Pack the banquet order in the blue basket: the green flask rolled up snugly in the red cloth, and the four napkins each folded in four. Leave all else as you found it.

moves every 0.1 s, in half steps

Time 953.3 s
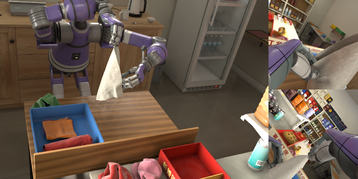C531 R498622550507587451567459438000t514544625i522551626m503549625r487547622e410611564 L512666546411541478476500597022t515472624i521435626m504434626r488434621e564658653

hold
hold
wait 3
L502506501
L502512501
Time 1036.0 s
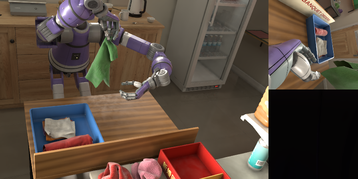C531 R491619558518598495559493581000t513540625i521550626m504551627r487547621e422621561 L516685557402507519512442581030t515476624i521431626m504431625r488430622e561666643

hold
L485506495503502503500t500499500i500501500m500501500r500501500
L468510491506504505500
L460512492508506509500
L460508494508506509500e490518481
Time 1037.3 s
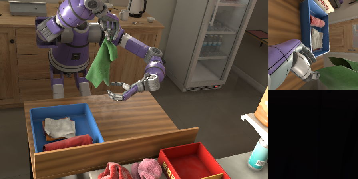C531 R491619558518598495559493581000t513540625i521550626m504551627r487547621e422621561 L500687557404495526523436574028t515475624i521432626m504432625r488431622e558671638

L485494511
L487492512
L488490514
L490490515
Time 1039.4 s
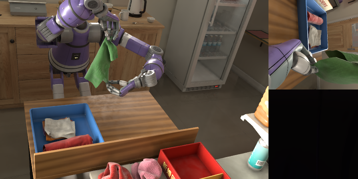C531 R491619558518598495559493581000t513540625i521550626m504551627r487547621e422621561 L497685561404495526523436574000t515462626i521449626m504451626r487452621e560670642

Lt500493499i500501500m500502499
Lt501489496i499506498m501504497
Lt502483493i499510496m501506496
Lt502479491i498513495m501507496
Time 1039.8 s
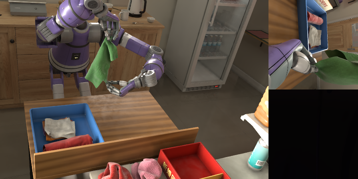C531 R491619558518598495559493581000t513540625i521550626m504551627r487547621e422621561 L497685561404495526523436574000t515460625i522449626m504452626r488453621e560670642

hold
hold
hold
hold
hold
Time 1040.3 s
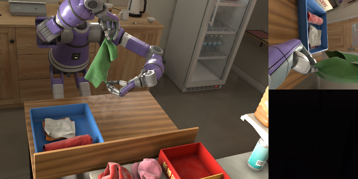C531 R491619558518598495559493581000t513540625i521550626m504551627r487547621e422621561 L497685561404495526523436574000t514460625i520449626m504453625r488453621e560670642

hold
hold
hold
R497504497503512500500 L515490505495502490500
R491508495504524501500e463510484 L529482509492502482500
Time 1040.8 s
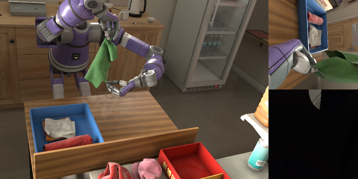C531 R491619558518598495561493579000t513540625i521550626m504551627r487547621e421621561 L497684562404498527522437574000t514460625i520449626m504453625r488453621e560670642

R488510492506528502500e458510485 L536476510490502475500
R487508494504530501500 L538478512490502475500
R490508494504530501500 L536478513491504477500
R491510492506530500500 L535478512491504477500
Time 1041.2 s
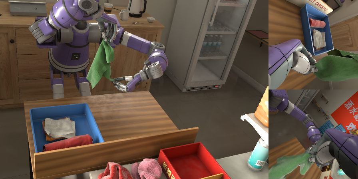C531 R489621556516599495576491564000t513540625i521550626m504551627r487547621e413623558 L505680564405516528513439578000t514460625i520449626m504453625r488453621e562664645

R491510492507528501500 L533476510490504475500
R491510492506530502500 L533478510490502475500
R490508494504530501500 L533478510488502477500
R491508495504528501500 L535478512488504477500
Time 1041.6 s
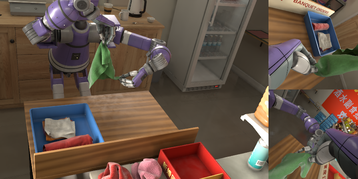C531 R487623555514599496587490549000t513540625i521550626m504551627r487547621e406625556 L511677566409532528505443582000t514460625i520449626m504453625r488453621e563659648

R491508495504528501500 L532478512490504475500e504472511
R492510493504528501500 L531478511491502477500e504470514
R492510493504530501500 L531478511491502477500
R492510493504530501500e470496501 L531476511490504475500
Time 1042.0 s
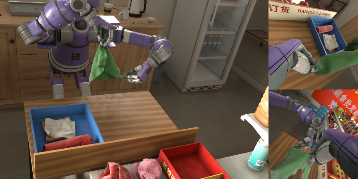C531 R485625554512599496595489530000t514540625i521551626m504551627r487547621e401626555 L519673568417549527498449586000t514460625i520449626m504454625r488453621e564654650

R495510496504528501500 L529476509488504477500
R495514496506528502500 L529474509488504477500
R495516496506530502500 L529474509491502477500
R495516496504530501500 L526472509491502477500
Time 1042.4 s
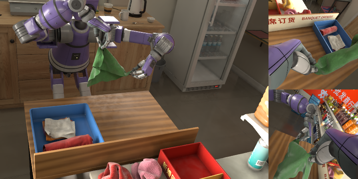C531 R484628553510599498599490506000t514540625i521551626m504551627r487547621e396625555 L526668570428566524491457590000t514460625i520449626m504454625r488453621e564650652

R497516497504530501500 L523472510490504475500
R498518496504530501500 L522470508490504475500
R501518496504528501500 L523470507490502478500
R501518496504528501500 L523470507490502478500
